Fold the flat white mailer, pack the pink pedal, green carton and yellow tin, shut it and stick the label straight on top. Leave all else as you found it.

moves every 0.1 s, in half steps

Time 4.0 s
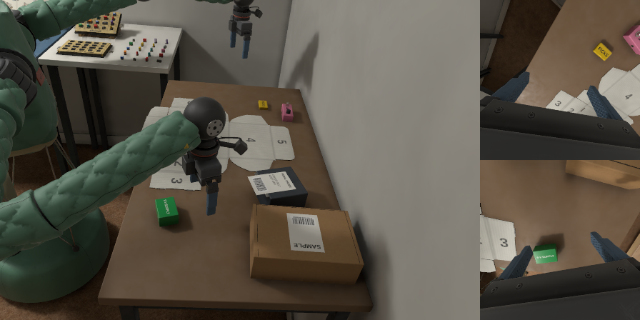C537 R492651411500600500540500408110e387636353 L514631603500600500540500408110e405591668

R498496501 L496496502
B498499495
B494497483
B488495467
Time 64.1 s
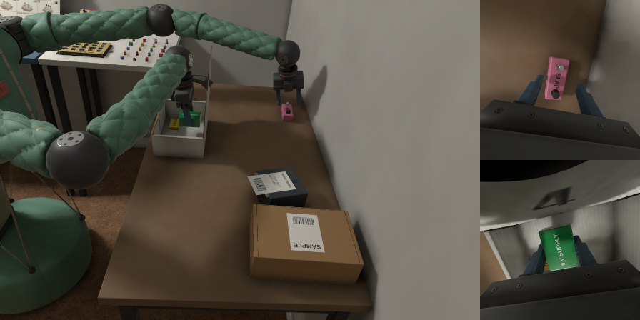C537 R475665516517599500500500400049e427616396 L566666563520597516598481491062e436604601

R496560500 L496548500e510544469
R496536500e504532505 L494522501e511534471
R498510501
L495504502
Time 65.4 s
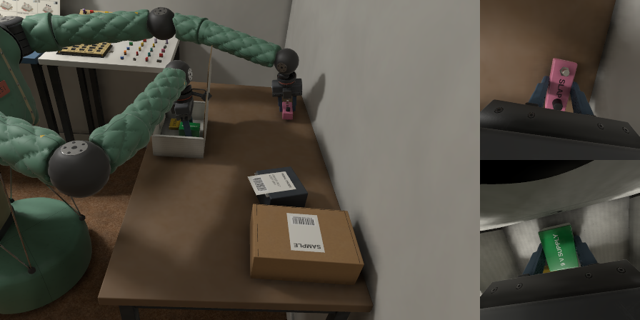C537 R474674516517598500500500400051e427620396 L566670563520597516598481491040e436607601

R498494501 L493384503e499466468
R499480503 L482392508500504500500e498464481
R496450502 L455424527501516502493e486468541
R496420502 L426466546502526504500e473478596
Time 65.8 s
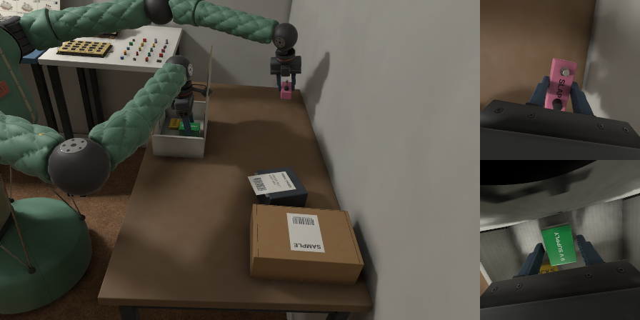C537 R474668516517598500500500400062e427618396 L559649566521597516597482483040e432595608

R497400499500498500500 L408492563502532504500e461488623
R499394492500496500493 L400498565502536504500e455494623
R495402460505484496500 L393498565504538505500e448498620
R492424423509466491487 L391500564504538505500e443502613
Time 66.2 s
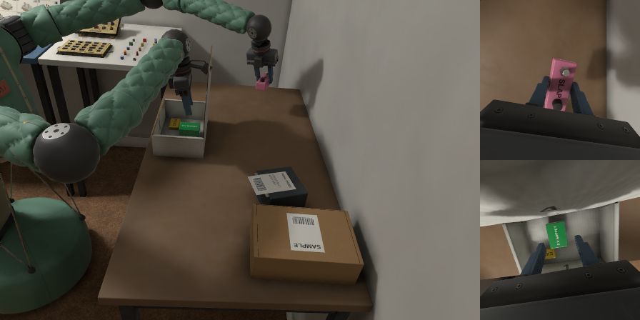C537 R474648511519598504509502400049e424609392 L538649580523597512589484458040e420589637

R488438391513456490500 L389500565505540506500e439508608
R487442383513452490494 L389500565505540506500e436510601
R487446388512452488500 L390500558503542507500e432512594
R488448389512452488494 L384502550503546507500e432516588
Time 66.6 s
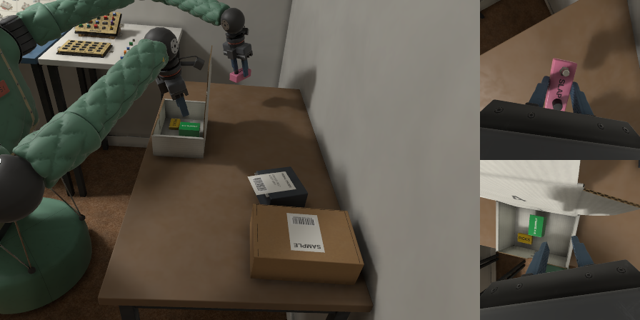C537 R472636487523595521543509410037e408610367 L515650593522597508573489432040e403588662

R492446390516446486500 L379500524505552506500e437514574
R504448395518436486500 L378500487507556506500e451510553
R525460414519428483500 L384500462508558507500e467510534
R548478450520424482500 L396500454506554508500e480506520
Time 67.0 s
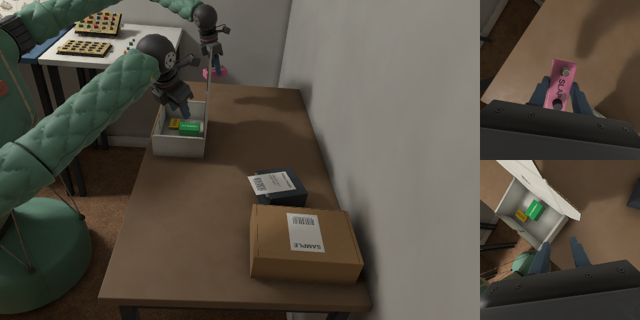C537 R474626467518588544581512443037e390617350 L490649589522598504540495409040e390589676

R564490476522422481500 L405502450505550506500e488504512
R570494490521420479500 L409502444505548506500e497502503
R568496496520422480500 L413500434503546507500e507498492
R544498500513448485500 L431498410502536505500e534492467
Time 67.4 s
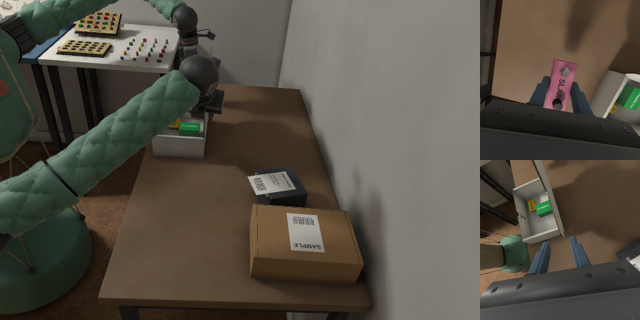C537 R489626464498578562600505497037e396625355 L472650576518598501507499400040e387589679

R514498502506480493500 L456498388501522502500e559486441
L479498376501510502500e576482420
L492498374e580484409
L500500373e580484400
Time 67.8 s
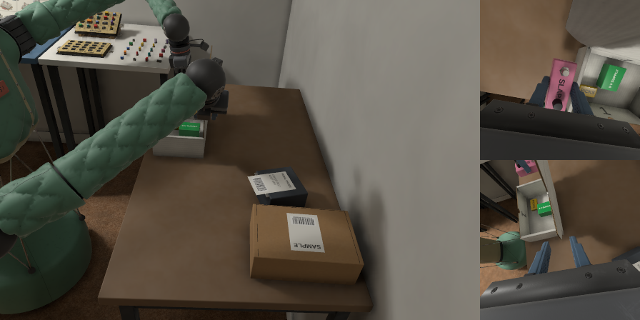C537 R490626464497578563600503500037e398626356 L468650550517599501501501400040e400584664

L502500377e575488398
L501498379e572494396
L499498376e567494391
L499498376e562496389
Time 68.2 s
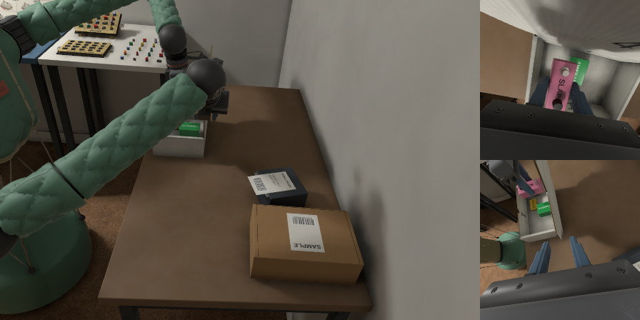C537 R490626464497578563600503500037e398626357 L469651523517599501501501400040e414580643

L501496375e559502386
R498496501 L501496379e552504387
L500498382e545504386
L499498424
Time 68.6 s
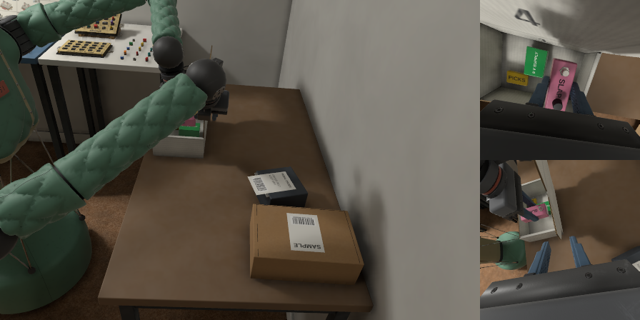C537 R490626464497578563600503500037e398626357 L470651497517599501501501400040e424578619

L499496474
hold
hold
hold
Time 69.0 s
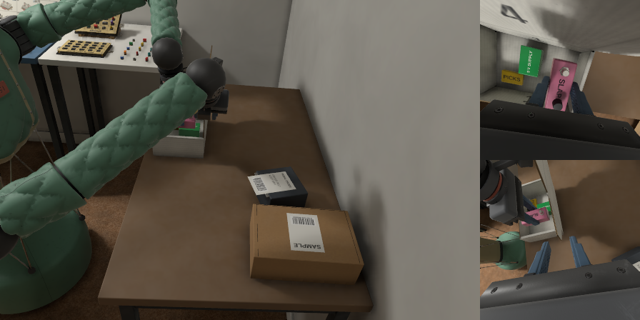C537 R490626465497578563600503500037e398626357 L470651496517598500501500400040e425578616

hold
hold
R496494502
L497496503
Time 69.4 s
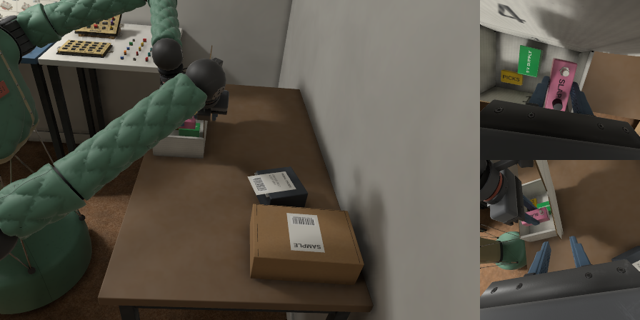C537 R490626464497578563600503500037e398626357 L470651496517599500501500400040e425578616

hold
hold
hold
L498534501
L498570501
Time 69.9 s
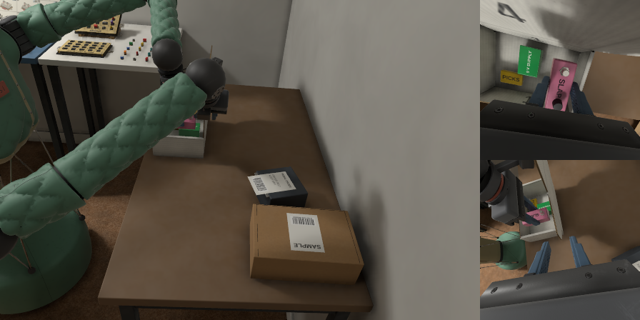C537 R490625464497578563600503500037e398626357 L470654496517598500501500400040e425580616

L499588503e521552488
L499580503e518546487
R496496502 L496564502e517540488
L496540502
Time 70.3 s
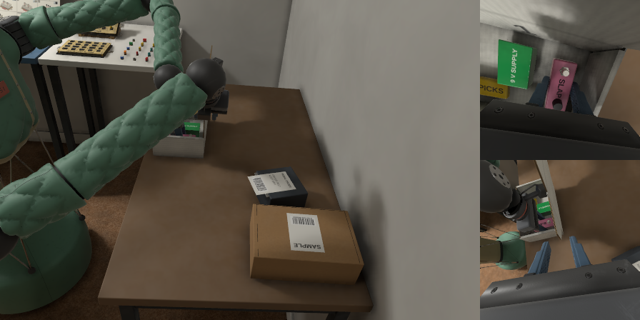C537 R490626464497578563600503500037e398626357 L470670496517599500501500400040e429588615

L498516501
hold
hold
hold
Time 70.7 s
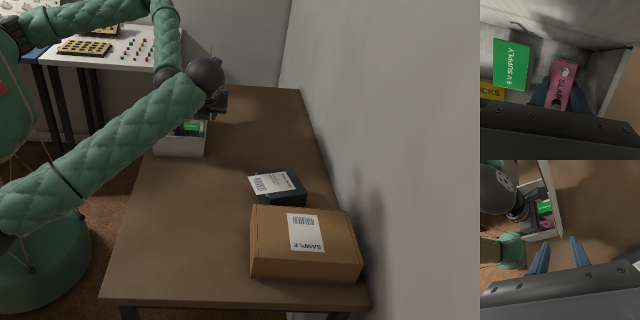C537 R490626464498578563600503500037e398626357 L470673496518598500501500400039e429589615

L498508501500500500512
L498504501
L498500501
L498490501
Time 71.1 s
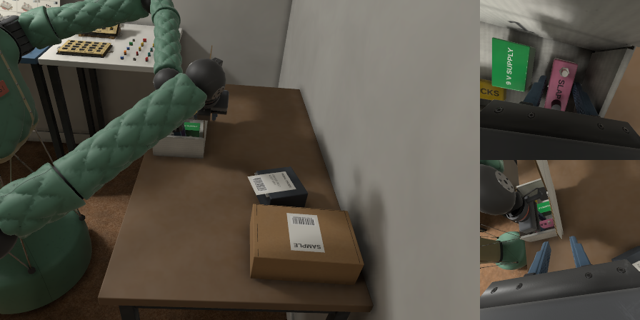C537 R490626464497578563600503500037e398626357 L470673496517598500501500400051e429589615

L497448503
L495410504e489466500
L496394506500502500500e485456500
L497394512500506500497e484462507
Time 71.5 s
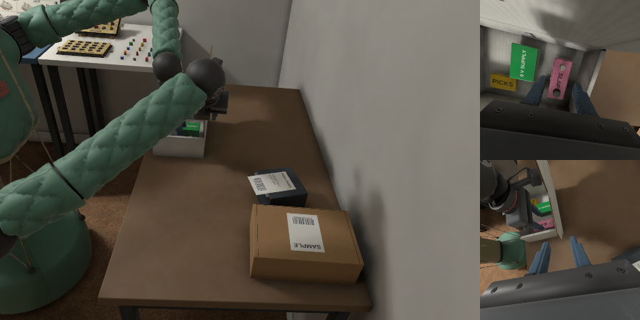C537 R490626464497578563600503500037e398626356 L470661496518598500500500400051e426581616

L499410542499518498500e479480542
L499422575497530499500e471494577
L498436597497536499497e464508595
L495438605497540499494e459516599
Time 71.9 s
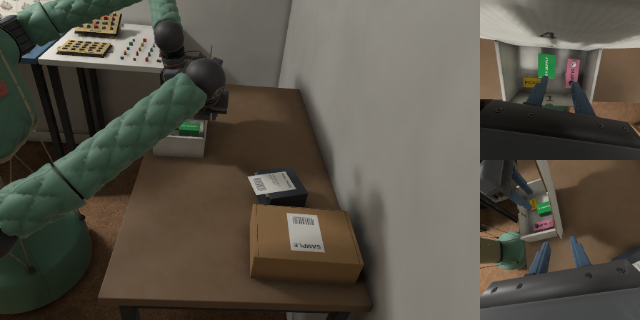C537 R490626464497578563600503500037e398626357 L470641510518598495481499402045e418577632

L494440604497542497500e456518597
L494440599497542497500e453518591
L496440603497542499500e452522587
L497442602497544499495e454526578
